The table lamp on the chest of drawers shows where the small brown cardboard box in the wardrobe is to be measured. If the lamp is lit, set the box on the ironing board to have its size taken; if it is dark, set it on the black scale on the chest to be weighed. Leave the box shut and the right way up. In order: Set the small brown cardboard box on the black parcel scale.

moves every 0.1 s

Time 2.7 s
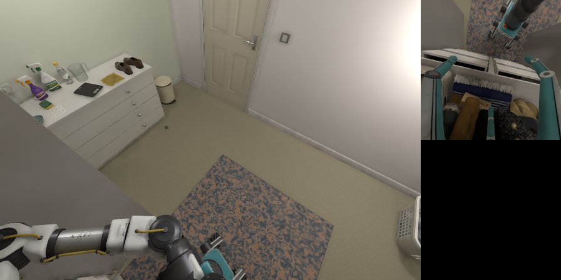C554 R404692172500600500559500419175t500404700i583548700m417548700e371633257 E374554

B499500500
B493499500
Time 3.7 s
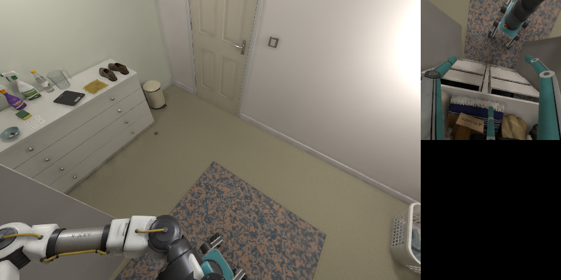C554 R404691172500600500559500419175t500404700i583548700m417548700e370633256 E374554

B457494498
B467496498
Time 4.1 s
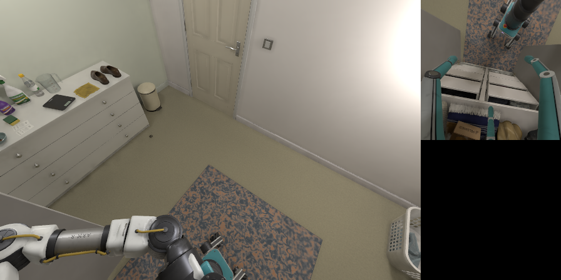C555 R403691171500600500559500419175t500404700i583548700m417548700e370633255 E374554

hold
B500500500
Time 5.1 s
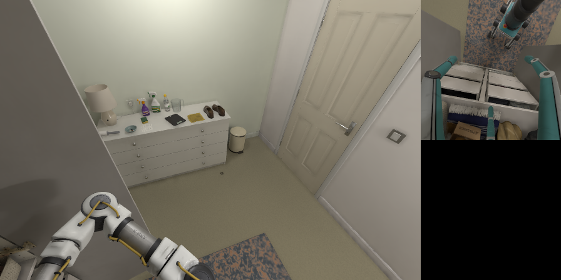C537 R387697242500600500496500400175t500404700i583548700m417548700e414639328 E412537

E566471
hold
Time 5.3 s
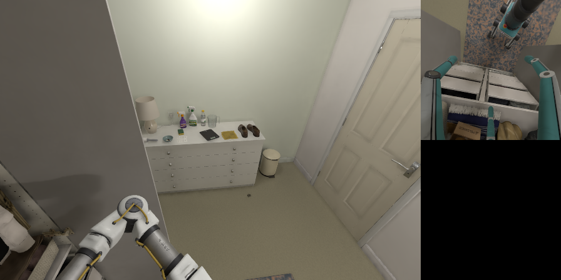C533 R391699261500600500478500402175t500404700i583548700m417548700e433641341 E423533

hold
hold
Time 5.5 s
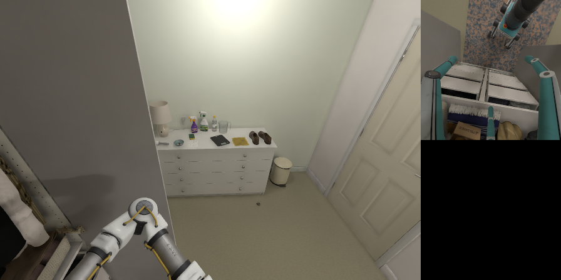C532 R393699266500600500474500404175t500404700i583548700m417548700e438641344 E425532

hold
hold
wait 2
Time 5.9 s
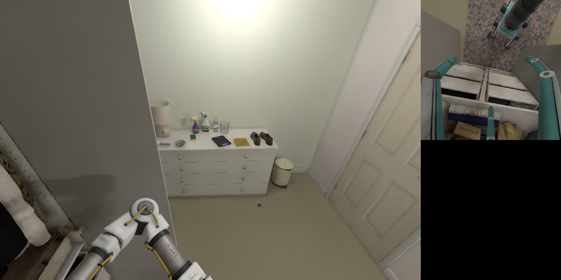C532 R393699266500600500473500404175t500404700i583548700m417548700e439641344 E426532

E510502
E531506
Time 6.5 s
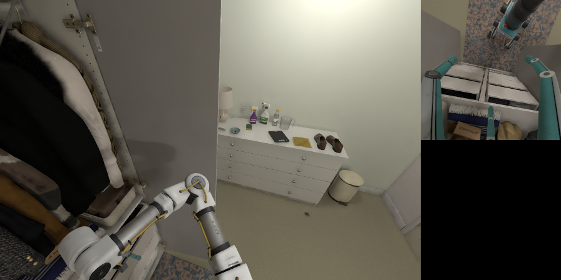C536 R419698307500600500435500424175t500404700i583548700m417548700e493639359 E450536

E650529
E648529
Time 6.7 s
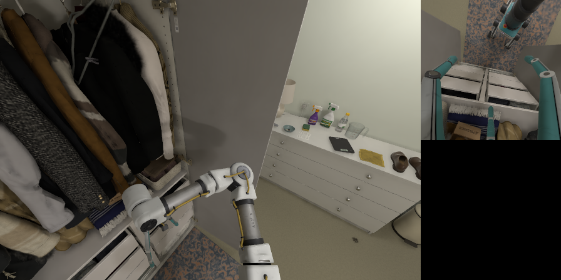C540 R449696330500600500414500449175t500404700i583548700m417548700e536638354 E470540

E636526
E614522
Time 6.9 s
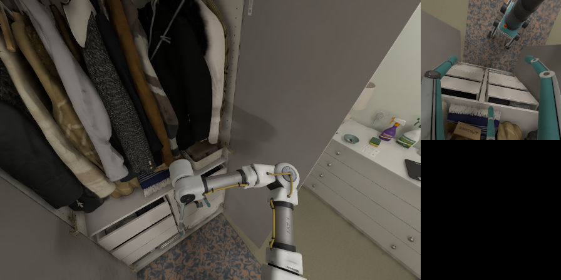C543 R480695340500600500403500477175t500404700i583548700m417548700e571637338 E487543

E584516
E550509
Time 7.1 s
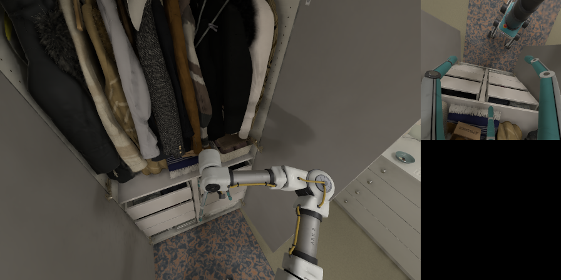C545 R501695342500600500400500495175t500404700i583548700m417548700e589636324 E497545

hold
hold
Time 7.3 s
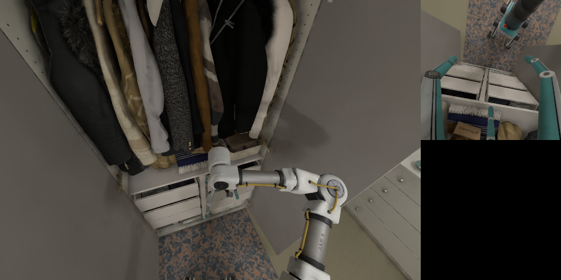C546 R506694342500600500400500499175t500404700i583548700m417548700e593636319 E500546

hold
hold
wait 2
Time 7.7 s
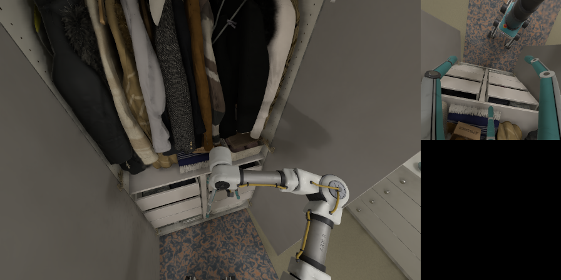C546 R507694342500600500400500500175t500404700i583548700m417548700e594636319 E500546

Rt500490496i496498499m492505496
Rt500484493i488493503m479512489
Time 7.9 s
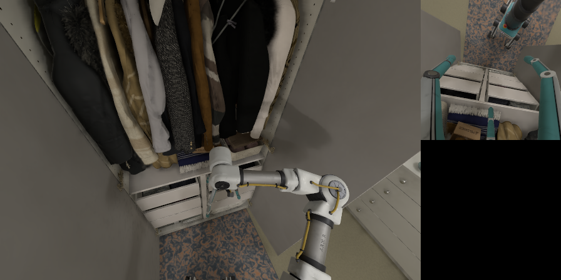C546 R507694342500600500400500500175t500397697i580546700m412551697e594636319 E500546

Ri476486507
Ri476486505m488507493
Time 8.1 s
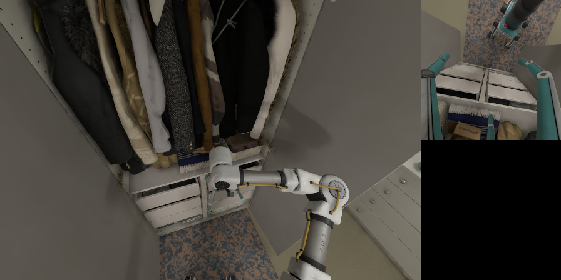C546 R507694342500600500400500500175t500388693i565537705m397559690e594636319 E500546

Ri475486504
Ri475486501
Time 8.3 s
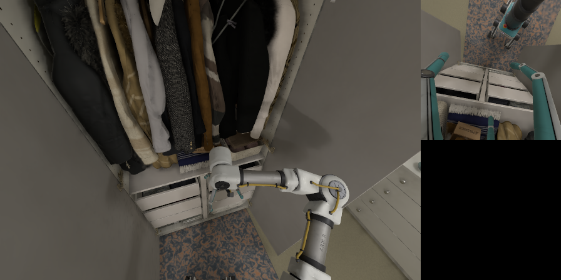C546 R507694342500600500400500500175t500388693i550529706m396560688e594636319 E500546

Ri477487500
Ri483490498
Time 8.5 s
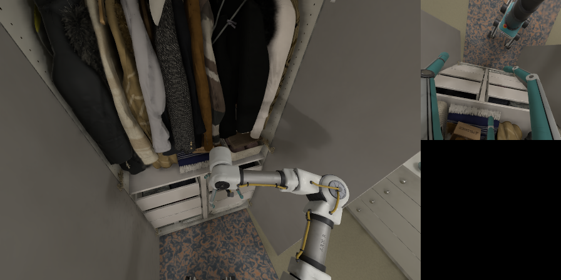C546 R507694342500600500400500500168t500388693i534520706m395560688e594636319 E500546

Ri489493497
Ri492495496
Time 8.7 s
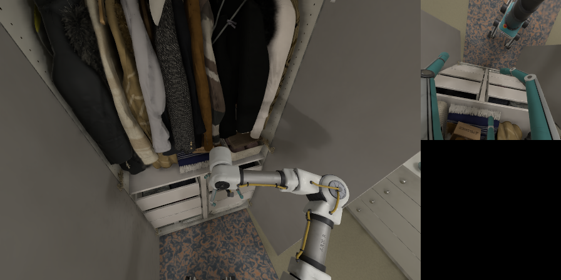C546 R507694342500600500400500500163t500388693i527515704m395560688e594636319 E500546

Ri492496496
Ri494496496
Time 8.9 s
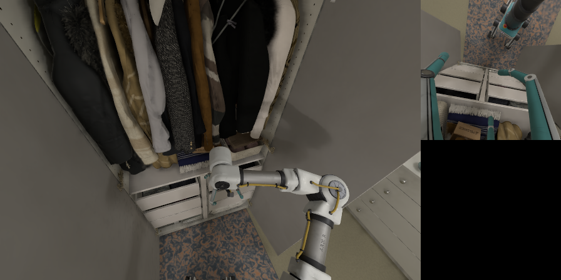C546 R507694342500600500400500500159t500388693i522513701m395560688e594636319 E500546

Ri496498498
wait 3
R498501498
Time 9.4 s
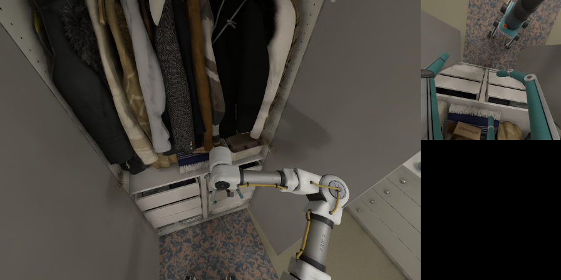C546 R507694342500600500400500500157t500388693i519511700m395560688e594636319 E500546

R497501497
hold
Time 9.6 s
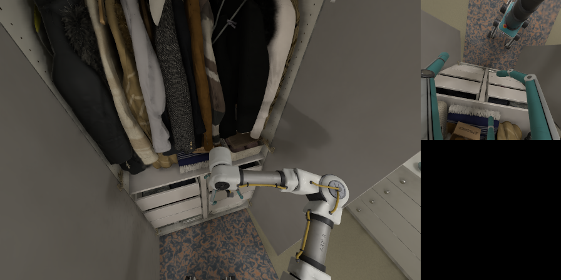C546 R506694342500600500400500500157t500388693i519511700m395560688e594636319 E500546

R498501498
hold
hold
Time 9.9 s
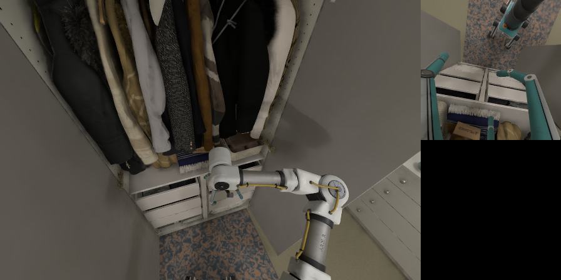C546 R506695342500600500400500500157t500388693i519511700m395560688e594636319 E500546

R498503506501506505500
R497506512502511511500
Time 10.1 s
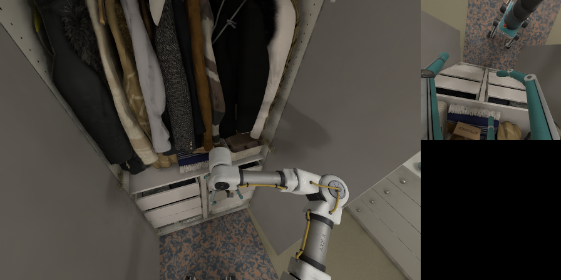C546 R506695342499600500400499501157t500388693i519511700m395560688e594636319 E500546

R497508517502515515500
R498509518502517517500
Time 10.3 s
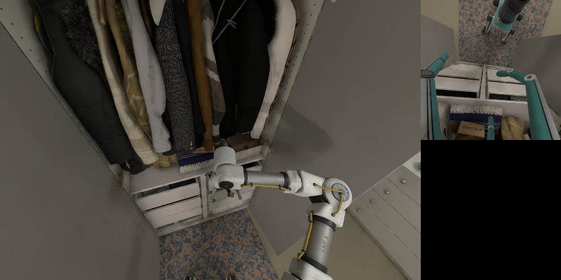C546 R505696345490600502401490510157t500388693i519511700m395560688e598639317 E500546

R497509519503517517500
R496509519503517517500
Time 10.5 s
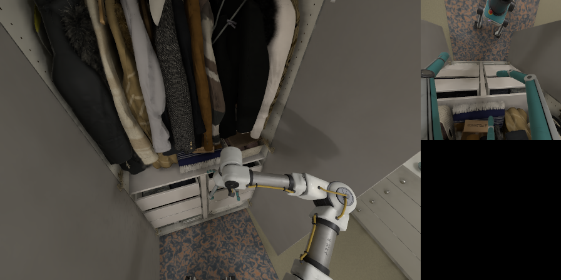C546 R504697349481598504404480520157t500388693i519511700m395560688e603643315 E500546

R496509518503517517500
R495509518503517518500
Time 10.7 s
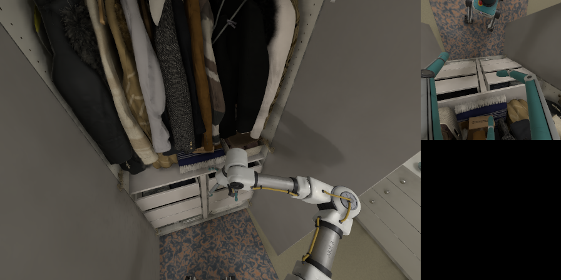C546 R503699352472596508409470529157t500388693i519511700m395560688e607647313 E500546

R495509518503518518500
R495509518503518517500
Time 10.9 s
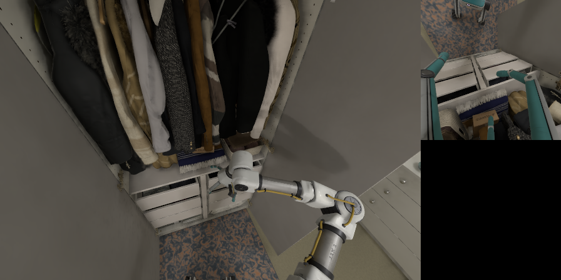C546 R501700356463592513416461537157t500388693i519511700m395560688e611651310 E500546

R495510517502517517500
R495510517502517517500e520519482
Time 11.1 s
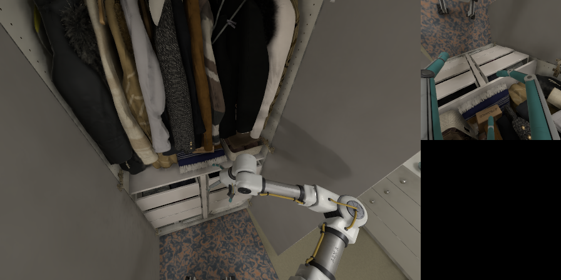C546 R500701360456588519425452545157t500388693i519511700m395560688e614654308 E500546

R495511517503517517500
R495510517503517517500
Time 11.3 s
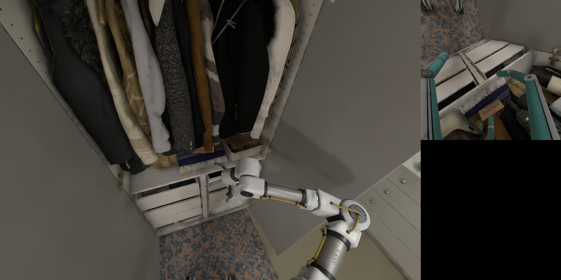C546 R499703363449583524435445552157t500388693i519511700m395560688e616658305 E500546

R494511516503517517500
R494510517503517518500
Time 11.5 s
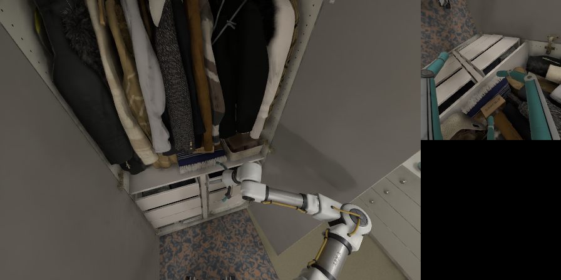C546 R498704367444577531446438557157t500388693i519511700m395560688e619662303 E500546

R494511517503517518500
R494511517503517518500
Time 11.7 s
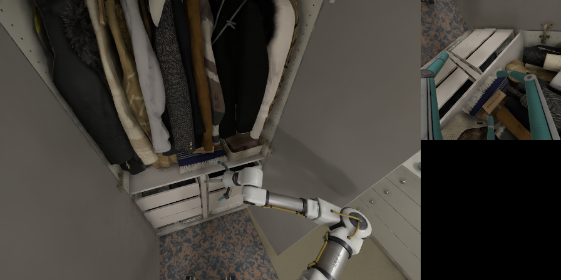C546 R497705371440570538459432561157t500388693i519511700m395560688e620667301 E500546

R493511517503517517500
R493511517503517517500
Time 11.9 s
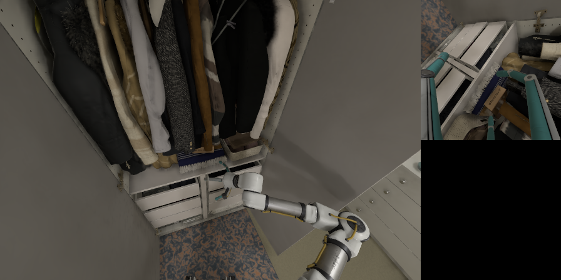C546 R496707374437564545472428563157t500388693i519511700m395560688e621673300 E500546

R492510517503517517500
R492511517503517518500
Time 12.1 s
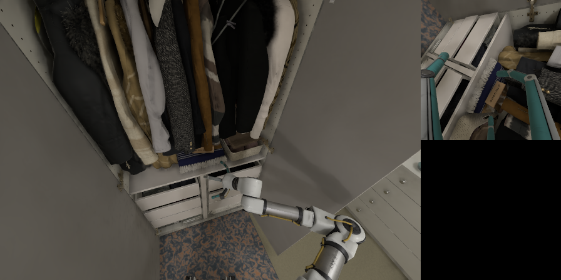C546 R495708378436557552486425564157t500388693i519511700m395560688e621679299 E500546

R492511517503517518500
R492511517503518517500
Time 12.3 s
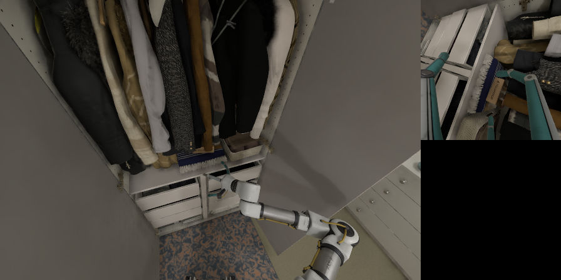C546 R493709382436550559500423564157t500388693i519511700m395560688e619687298 E500546

R492510517503518517500
R492510517503518517500e480553493
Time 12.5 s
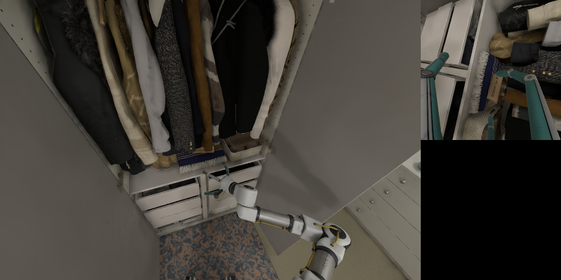C546 R492711385438543566514423563157t500388693i519511700m395560688e616696297 E500546

R492511517503518518500e476554491
R491511517503518518500e471556490
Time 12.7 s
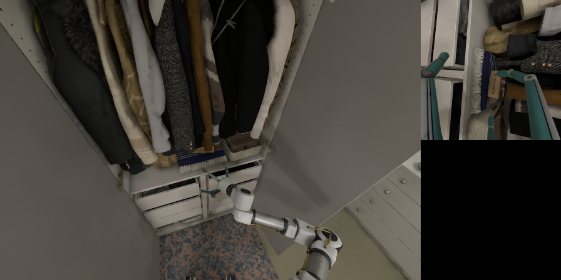C546 R491711389442536573528425559157t500388693i519511700m395560688e612705296 E500546

R491511517503517517500
R491511518503517517500
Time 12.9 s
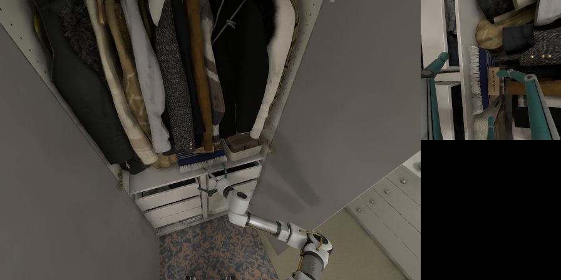C546 R490713392446529579542428555157t500388693i519511700m395560688e606714294 E500546

R491510519503518517500
R490511520503518517500
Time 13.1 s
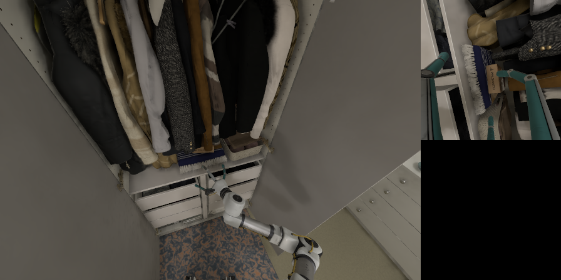C546 R489714396452523584554432549157t500388693i519511700m395560688e599724292 E500546

R488511526503518517500
R487512533503518517500e438541492
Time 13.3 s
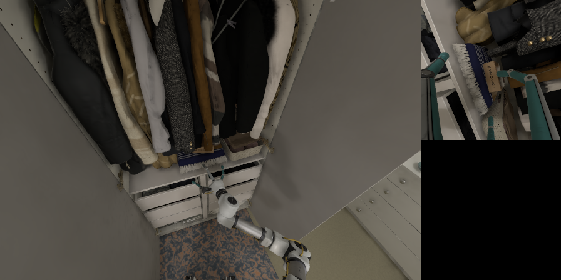C546 R488715400459517589565437542157t500388693i519511700m395560688e590732290 E500546

R487510539503517516500e436532497
R487508542503515514500e439522503
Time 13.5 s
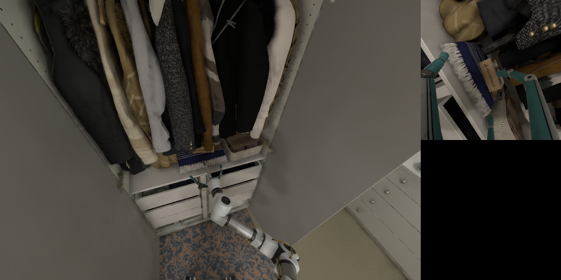C546 R487717407467512594575444534157t500388693i519511700m395560688e579738289 E500546

R489505544502510510500e452509511
R490503546e465496520
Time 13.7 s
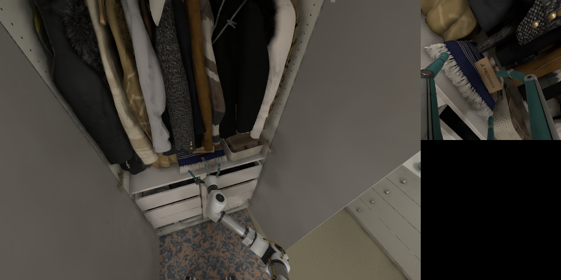C546 R486717415473509596581449528157t500388693i519511700m395560688e570741290 E500546

R492500548e475488526
R493500546e479485527
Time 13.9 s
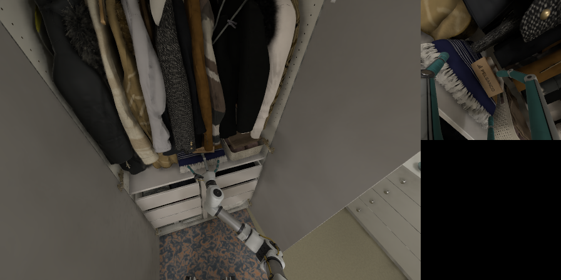C546 R485718423474508596583450526157t500388693i519511700m395560688e565740294 E500546

R495500532e486488520
R497500516e493492512
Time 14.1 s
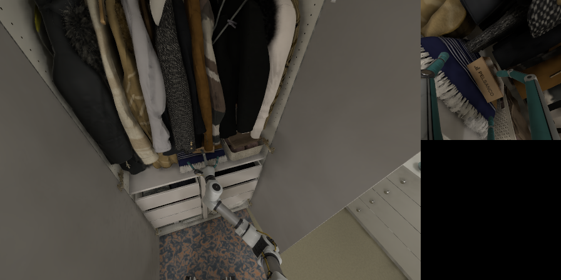C546 R484717430474508596583450526157t500388693i519511700m395560688e562737298 E500546

R498500504e498496505
Re500498503
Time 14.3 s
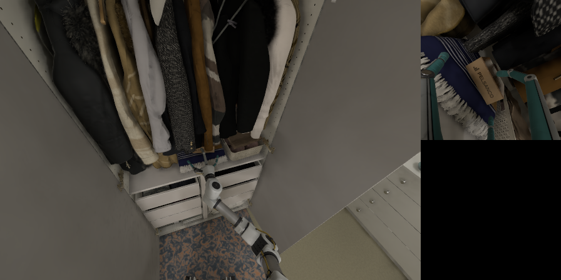C546 R484717432474508596583450526157t500388693i519511700m395560688e561737299 E500546

hold
hold
R498500510500501500500
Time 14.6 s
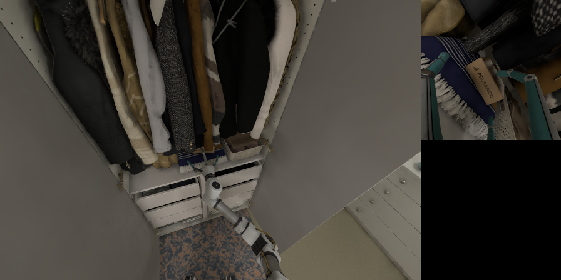C546 R483717432474508596583450526157t500388693i519511700m395560688e561737299 E500546

R498501521
R498501528e488488516
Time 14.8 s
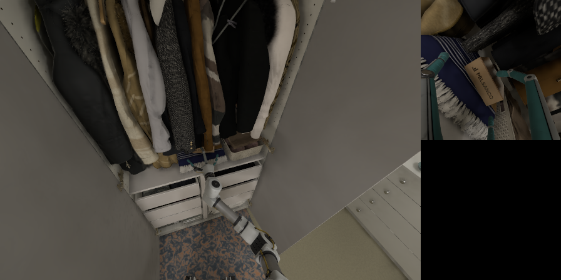C546 R483717435475508596583450526157t500388693i518511699m395560688e559736300 E500546

R498502528i501500500e489487516
R499502526e489487516
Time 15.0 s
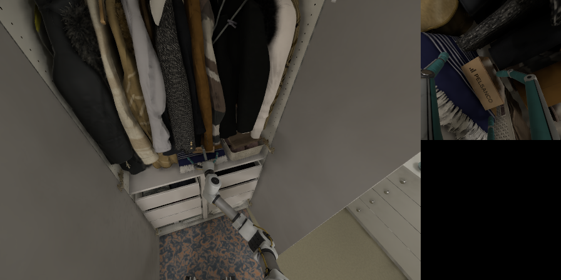C546 R483718440475508596583450526157t500388693i519511699m395560688e557734303 E500546

R499502525e488487515
R498502525e487487515
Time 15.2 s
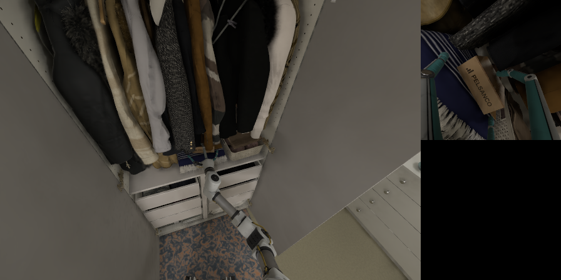C546 R483718444475508597583450525157t500388693i519511699m395560688e555732305 E500546

R498502526e486487515
R498502526e484486515
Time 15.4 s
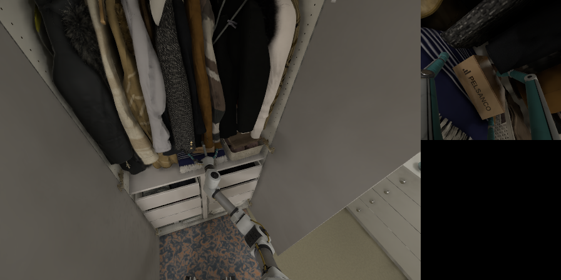C546 R483718449475508597583450526157t500388693i520511699m395560688e553730307 E500546

R498502524e484486514
R498502517
